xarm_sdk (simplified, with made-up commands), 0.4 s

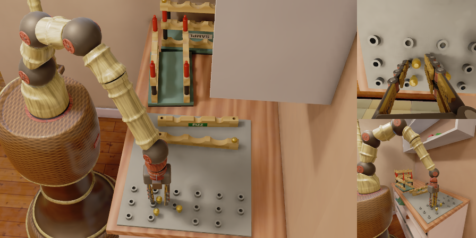R 525 -242 47, 0 0 -100, 98 21 0, 38. Base. Camera 780 -1079 1484, -14 64 -76, 98 21 -1
arm.set_servo_cartesian([524.8, -242.5, 47.0, 179.9, -0.2, 102.4])
arm.set_gripper_position(245)
base.move(0.0, 0.0, 0.0)

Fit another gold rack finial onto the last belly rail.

arm.set_servo_cartesian([524.7, -242.4, 47.5, 179.8, -0.2, 102.4])
arm.set_gripper_position(0)
base.move(0.1, 0.0, 0.0)
